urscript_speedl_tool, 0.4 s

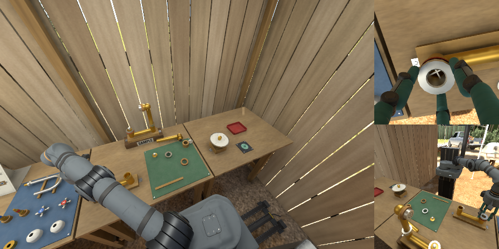R -510 709 291, -1 100 -1, 59 1 81, 56. Base. Camera 811, 0 66 75, 100 0 0

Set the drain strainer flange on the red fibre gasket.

speedl(in_tool([0.000, 0.000, 0.002, 0.00, 0.00, 0.00]), a=5)
rq_move(114)
set_base([0.000, 0.000, 0.000])
